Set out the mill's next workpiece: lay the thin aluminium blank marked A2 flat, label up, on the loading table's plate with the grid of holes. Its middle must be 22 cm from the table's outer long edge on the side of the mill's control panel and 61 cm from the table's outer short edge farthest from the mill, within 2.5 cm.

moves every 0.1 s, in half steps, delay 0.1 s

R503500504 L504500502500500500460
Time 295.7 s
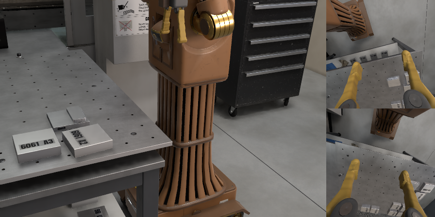C525 R448553611500600500542500409100e445514685 L506571536501600501542501409100e527495608

R500498509 L494500490499498502460
R494498524 L481506473497496505460
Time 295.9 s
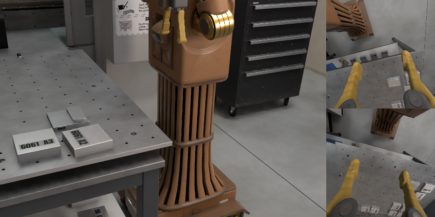C525 R448553611500600500542500409100e445515685 L506571536501600501542500409093e527495608

R485500544 L458514447493492508460
R473500565 L438522422491488511477
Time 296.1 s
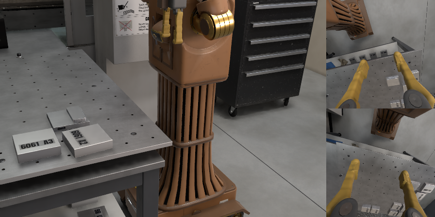C525 R447553614500600500542500409100e444515688 L503572532499600500544500410046e525494605

R467500580 L425530404489484512500
R463498587 L418536396488482514500e423530391
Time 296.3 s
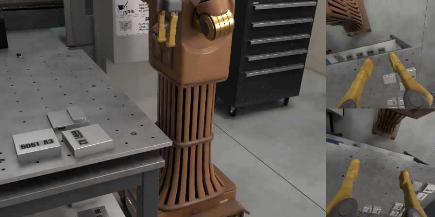C525 R445553618500600500542500409100e443515691 L498573527497600498546500411042e524494602

R463498587 L416540392487482516500e421540390
R464498585 L416544392486482517500e423548391
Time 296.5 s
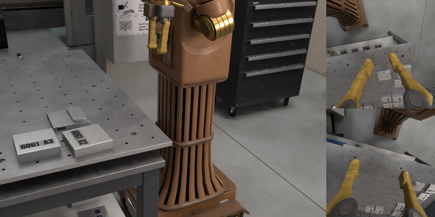C525 R441553627500600500542500409100e440517701 L490577516493600494552499414042e517497590

R470498575 L416546392486482517500e426554393
R479498559e491516536 L416550392486482517500e428562394
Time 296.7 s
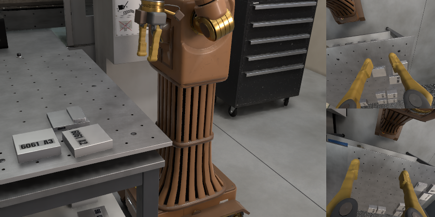C525 R438553633500600500542500409100e439519707 L483581507489599490556498417042e513499583

R488498539e495508518 L418552393486482517500e432568396
R495498522 L419554394486482517500e433578399
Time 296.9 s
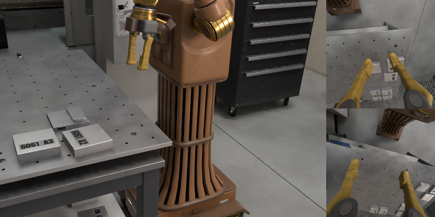C525 R436553637500600500542500409100e440519711 L476585499485598486560498420042e509503576

R500498509 L419558394486482517500e435586402
L420560396486482517500e437594403
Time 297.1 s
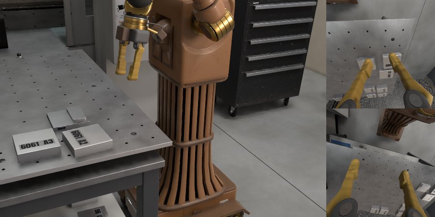C525 R436553638500600500542500409100e440519712 L471588492483597483563498422042e507505572

L421564399486482517500e439604407
L423568400486482517500e443612409
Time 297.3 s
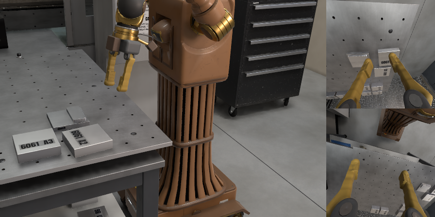C525 R435553638500600500542500409100e440519712 L464593484480596479567498426042e504511565

L429570406486482517500e448618416
L434570416486482517500e453620424
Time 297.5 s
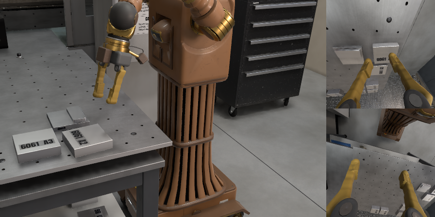C525 R436553638500600500542500409100e440518712 L456600473476594474571498430042e499521556

L450562434490486515500e462612436
L465548451491490511500
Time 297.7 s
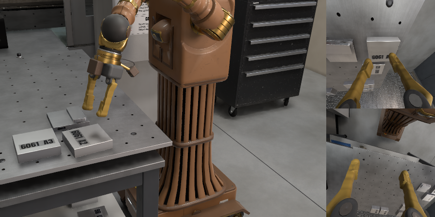C525 R435553638500600500542500409100e440518712 L451606467474592470575499433042e496528551

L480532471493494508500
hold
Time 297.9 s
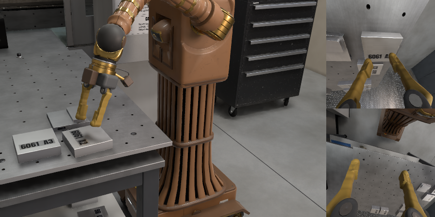C525 R435553638500600500542500409100e440518712 L449608464473591468576500435042e496530550

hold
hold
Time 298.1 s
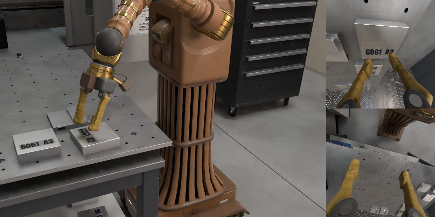C525 R435553638500600500542500409100e440518712 L448610463472590467576500435042e495532548

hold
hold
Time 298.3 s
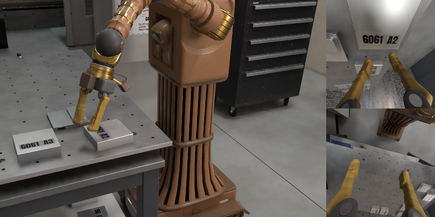C525 R436553638500600500542500409100e440518712 L448610463472590467576500435042e495532548

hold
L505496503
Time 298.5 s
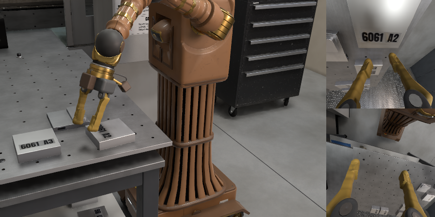C525 R435553638500600500542500409100e440518712 L448610463472590467576500435042e495532548

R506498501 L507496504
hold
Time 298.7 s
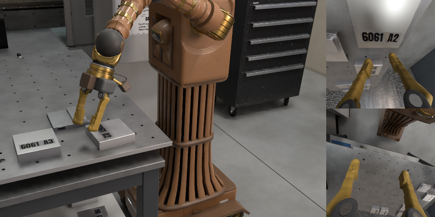C525 R435553638500600500542500409100e440518712 L448610463472590467576500435042e495532548

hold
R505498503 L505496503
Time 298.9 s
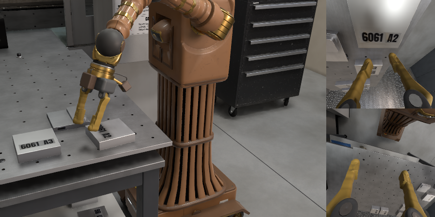C525 R436553638500600500542500409100e440518712 L448610463472590467576500435042e495532548

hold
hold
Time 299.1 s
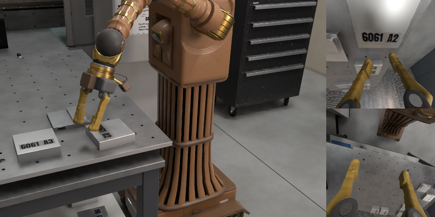C525 R436553638500600500542500409100e440518712 L448610463472590467576500435042e495532548

L535494519499494502500
L563492535499488502500
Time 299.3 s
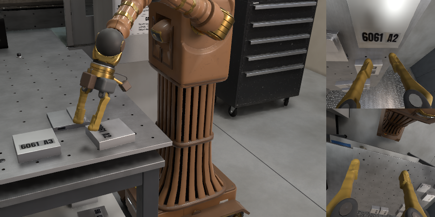C525 R436553638500600500542500409100e440518712 L449610464472590466577500436042e496531549

L581494547500486500500
L580498546500486500500
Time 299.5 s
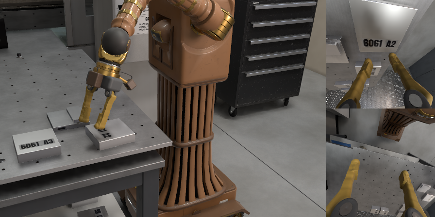C525 R436553638500600500542500409100e440518712 L455609467473590465579500439042e498525552

L558502532
R503498499 L533504518
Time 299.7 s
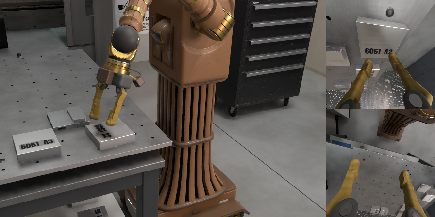C525 R436553639500600500542500409100e440518712 L459609470474590464581500441042e499523553

L516500509
hold
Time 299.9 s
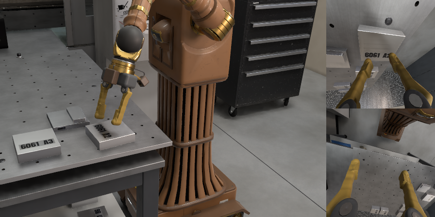C525 R436553638500600500542500409100e440518712 L462610471474590464582500442042e500520554

hold
hold
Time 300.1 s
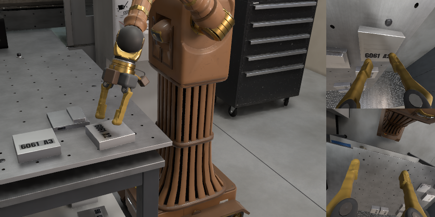C525 R436553638500600500542500409100e440518712 L462610471475590464582500442042e500520554

hold
Le470536497
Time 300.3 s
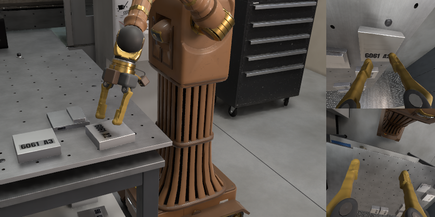C525 R436553638500600500542500409100e440518712 L462610471475590464582500442042e500520554

L504498500500498500500e458544506
Le444556515
